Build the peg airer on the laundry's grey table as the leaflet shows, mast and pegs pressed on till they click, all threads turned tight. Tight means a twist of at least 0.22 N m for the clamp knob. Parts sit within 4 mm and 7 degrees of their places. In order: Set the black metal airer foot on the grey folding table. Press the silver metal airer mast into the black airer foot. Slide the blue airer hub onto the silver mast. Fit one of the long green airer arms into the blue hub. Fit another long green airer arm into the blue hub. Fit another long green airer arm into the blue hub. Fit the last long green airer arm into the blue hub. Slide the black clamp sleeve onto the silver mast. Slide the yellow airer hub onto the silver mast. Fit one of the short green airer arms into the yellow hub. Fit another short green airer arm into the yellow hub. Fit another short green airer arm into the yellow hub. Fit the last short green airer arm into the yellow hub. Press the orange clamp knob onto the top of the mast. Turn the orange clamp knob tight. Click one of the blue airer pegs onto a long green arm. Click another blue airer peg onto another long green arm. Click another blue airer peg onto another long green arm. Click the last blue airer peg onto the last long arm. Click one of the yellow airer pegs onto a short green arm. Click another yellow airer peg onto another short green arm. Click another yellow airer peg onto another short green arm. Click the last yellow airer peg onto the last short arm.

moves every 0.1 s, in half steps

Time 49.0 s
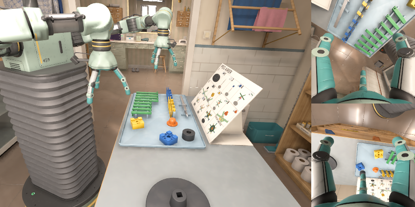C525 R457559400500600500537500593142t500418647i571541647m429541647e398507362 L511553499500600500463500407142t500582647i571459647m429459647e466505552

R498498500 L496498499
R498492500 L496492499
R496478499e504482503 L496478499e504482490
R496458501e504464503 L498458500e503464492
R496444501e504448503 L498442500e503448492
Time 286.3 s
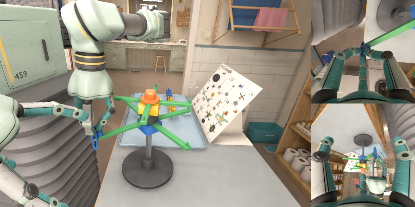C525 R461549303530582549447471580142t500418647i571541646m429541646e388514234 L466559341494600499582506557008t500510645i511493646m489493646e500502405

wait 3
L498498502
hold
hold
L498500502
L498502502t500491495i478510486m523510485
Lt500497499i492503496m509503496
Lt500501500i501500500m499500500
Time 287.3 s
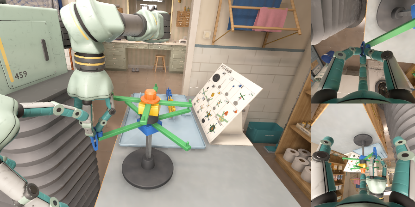C525 R461549303530581549447471580142t500418647i571541646m429541646e388514234 L465559341494600499582506557009t500511645i512493646m489493646e500502404

Lt500502500i502499500m498499500
Lt500503500i502498500m498498500
Lt500504500i503498500m497498500
Lt500509501i506496500m494496500
Lt500512502i505497500m495497500
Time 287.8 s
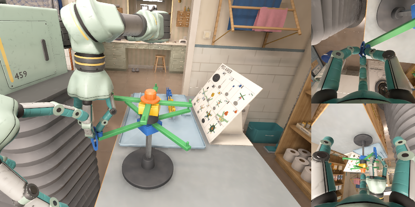C525 R461549303530581549447471580142t500418647i571541646m429541646e388514234 L465559340494600499582506557017t500513644i516491646m485491646e500502404

Lt500513503
Lt500511503i501500500
Lt500510503
hold
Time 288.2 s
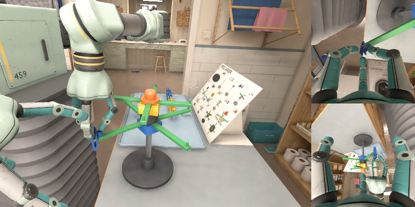C525 R461549303530581549447471580142t500418647i571541646m429541646e388514234 L465559340494600499582506557029t500524646i519489646m481489646e500502404

Lt500505502
Lt500501501
Lt500496500
Lt500494499
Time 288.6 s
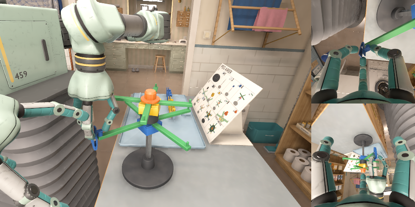C525 R461549303530582549447471580142t500418647i571541646m429541646e388514234 L466559341494600499582506557032t500528648i519489646m481489646e500503404

hold
Lt500494498
L498486502t500494498
L500464502t500493498
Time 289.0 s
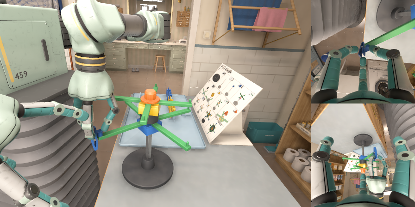C525 R461549303530582549447471580142t500418647i571541646m429541646e388514234 L466559341494600499582506557029t500524647i519489646m481489646e500502404

L502434511
L509404528500502498500t500499500
L520396560500506498500t500502500
L534404597500510500500t500503501
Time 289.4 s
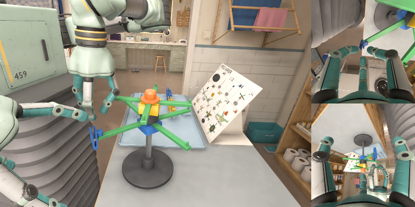C525 R461549303530581550447471580142t500418647i571541646m429541646e388514234 L467545344495600499583505556026t500520646i519489646m481489646e499492409

L543426627500514500500
L550450645500516500500
L551470653500516498500
L553486653500516498500
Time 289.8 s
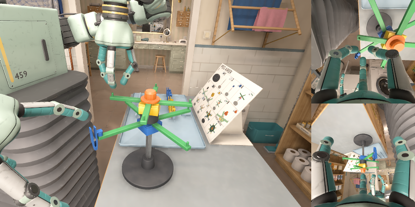C525 R461549303530581549447471580142t500418647i571541646m429541646e388514234 L475536364495600499587505550028t500522647i519489646m481489646e500485435

L550498655500516498500
L550506655502516498500
L550514655502516498500
L552518655500516498500
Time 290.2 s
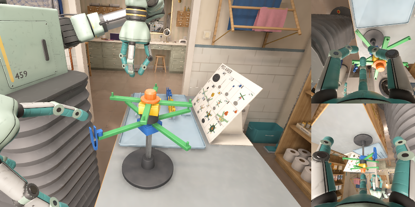C525 R461549303530581549447471580142t500418647i571541646m429541646e387514234 L486536394496600499592504540028t500522647i519489646m481489646e494487464

L552524655500516498500
L550528655500516498500
L551532653503516496500
L551534651503516496500
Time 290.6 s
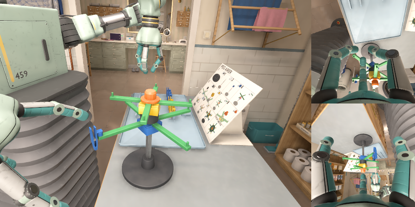C525 R461549303530581549447471580142t500418647i571541646m429541646e387514234 L496541421496600499595504531028t500522647i519489646m481489646e481492489

L551538651503516496500
L551542649500516498500
L549546649501516496500
L550550647501516496500
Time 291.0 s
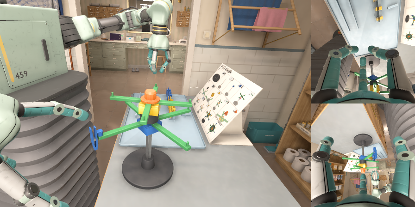C525 R461549303530582549447471580142t500418647i571541646m429541646e387514234 L505548447497600499598503522028t500522647i519489646m481489646e466499504

L550554647503516496500
L550558645502514498500
L548564642502514498500
L549568640503514496500
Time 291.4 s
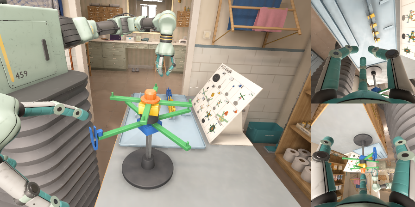C525 R461549303530582549447471580142t500418647i571541646m429541646e387514234 L513557469498600499599502514028t500522647i519489646m481489646e457506511

L545576636503516496500
L544582632501514496500
L541588617501512496500
L534592595501510496500
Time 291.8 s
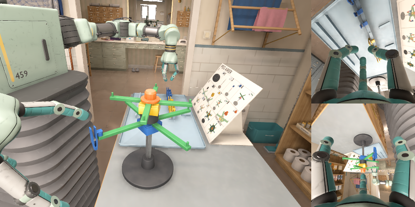C525 R461549303530582549447471580142t500418647i571541646m429541646e387514234 L521571492499600499600501506028t500522647i519489646m481489646e454510512

L525584565503508496500e525514486
L516570537e522510488
L507546516
hold
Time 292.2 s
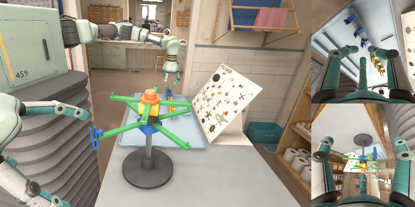C525 R462549304530582549447471580142t500418647i571541646m429541646e387514234 L526586504500600500600500501028t500522647i519489646m481489646e457512511

hold
L498498498
hold
hold
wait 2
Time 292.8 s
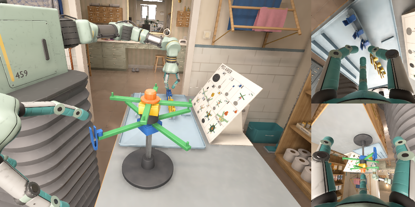C525 R461549303530582549447471580142t500418647i571541646m429541646e387514234 L526588504500600500600500501028t500522647i519489646m481489646e457512511

L499496496
hold
L497494495
hold
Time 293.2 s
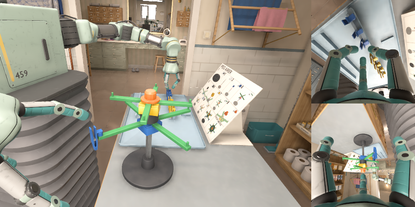C525 R461549303530582549447471580142t500418647i571541646m429541646e387514234 L526588503500600500600500501028t500522647i519489646m481489646e458512511

hold
hold
L498508500
L496520499500498500500
L496532499
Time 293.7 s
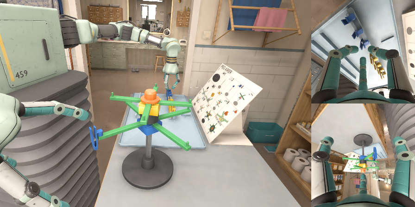C525 R461549303530582549447471580142t500418647i571541646m429541646e387514234 L526589503500600500600500502028t500522647i519489646m481489646e458513511

L496534499
L496532499
L496526499
L496516499
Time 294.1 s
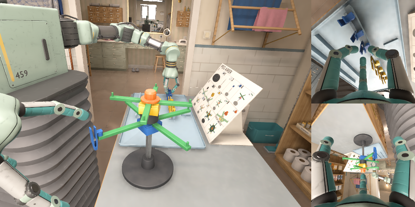C525 R461549303530582549447471580142t500418647i571541646m429541646e387514234 L526595503500600500600500502028t500522647i519489646m481489646e459514510

hold
L498500500
Lt500495500i497502500m503502500
Li496502500m504503500
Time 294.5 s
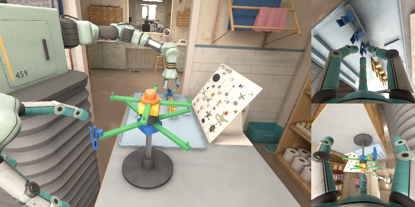C525 R461549303530582549447471580142t500418647i571541646m429541646e387514234 L526597504500600500600500502027t500522647i518489646m482489646e459515510

Lt500494500
Lt500495500i496502500m504503500
Lt500495500i496502500m504502500
Lt500495500i496502500m504502500
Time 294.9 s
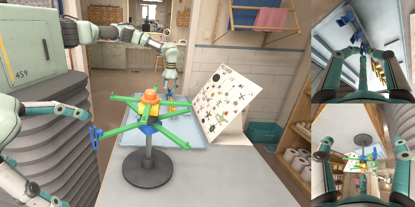C525 R461549303530582549447471580142t500418647i571541646m429541646e387514234 L526597504500600500600500502016t500515647i514491646m486492647e459515510

Lt500495500i496502500m504502500
Lt500498499i498502499m503502499
Lt500493496i491505495m509505495
Lt500489493i486509490m515509490
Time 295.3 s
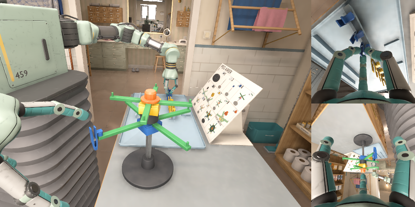C525 R461549303530582549447471580142t500418647i571541646m429541646e387514234 L526596504500600500600500502012t500513647i513492647m488493647e459515510

Lt500487493i484509490m516509490
hold
Lt500489494
hold
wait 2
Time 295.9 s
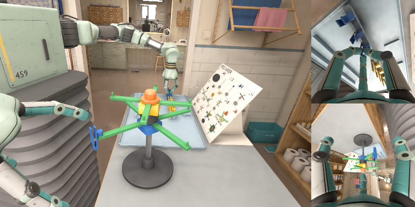C525 R461549303530582549447471580142t500418647i571541646m429541646e387514234 L526597504500600500600500502009t500511646i512494646m489494646e459515510

hold
hold
L496496501
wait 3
L496474499
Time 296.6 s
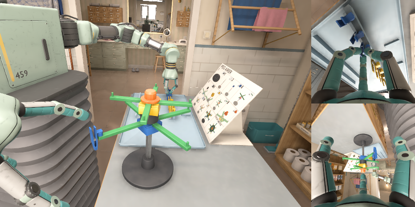C525 R461549303530582549447471580142t500418647i571541646m429541646e387514234 L526597504500600500600500502009t500511646i512494646m489494646e459515510

L496448497
L497412491500504500500
L499388480500512500500
L505376450500532500500
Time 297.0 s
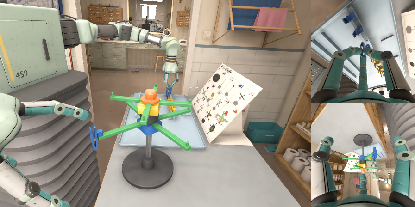C525 R461549304530582549447471580142t500418647i571541646m429541646e387514234 L526587503500600500600500501009t500511646i512494646m489494646e456512511

L508378420500552502500
L511390390502570502500e537456476
L510406372502582502500
L510420360502590500500i485507491
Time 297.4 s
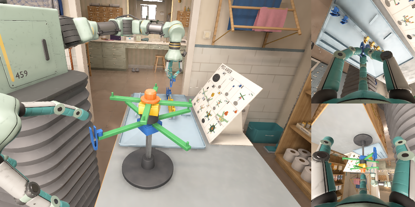C525 R461549303530582549447471580142t500418647i571541646m429541646e387514234 L528565486500600500593500463009t500511646i511494646m489494646e460505509

L511430354500596500500
L512440352500598502500
L512448350500600502500
L513456346500600502500
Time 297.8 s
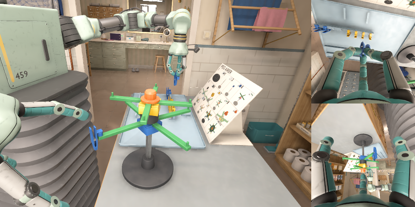C525 R461549303530582549447471580142t500418647i571541646m429541646e387514234 L529555464500600501563501422009t500511646i511493646m489494646e471497499

L513460344500602500500
L513466342500602500500
L511470342500604500500
L511476342500604500500m516508490
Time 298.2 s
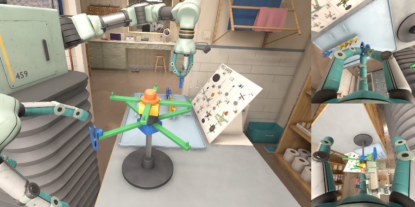C525 R461549303530582549447471580142t500418647i571541646m429541646e387514234 L532549433500600502498502400009t500511646i511493646m489494646e484490484

L513482344500604500500
L513490344500604500500
L513498346500602500500
L510508360500592500500
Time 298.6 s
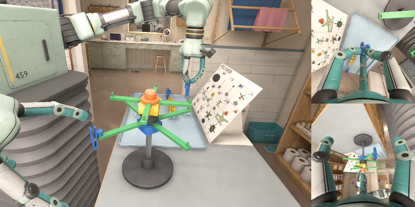C525 R461549303530582549447471580142t500418647i571541646m429541646e387514234 L535547405501600502440502420009t500511646i511493646m489494646e494486463

L509518380498580500500
L506530420498556500500
L502532456498532500500
L501524484
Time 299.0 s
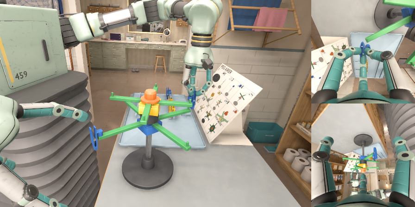C525 R461549303530581549447471580142t500418647i571541646m429541646e387514234 L536550389501600502415502447009t500511646i511493646m489494646e499487448

L498510498500504500500
hold
hold
L498498502498500500500
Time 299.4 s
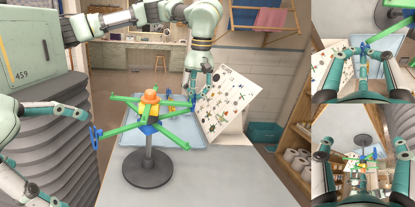C525 R461549303530582549447471580142t500418647i571541646m429541646e387514234 L536553387501600502413502450009t500511646i511493646m489494646e499488447

hold
hold
L497504504
L495510503500502500500
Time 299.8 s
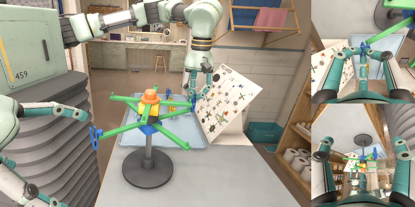C525 R461549303530581549447471580142t500418647i571541646m429541646e387514234 L536553387501600501413502450009t500511646i511493646m489494646e499489448

L495514503
L495514503i484507491m517507490
L495512503
L498512502
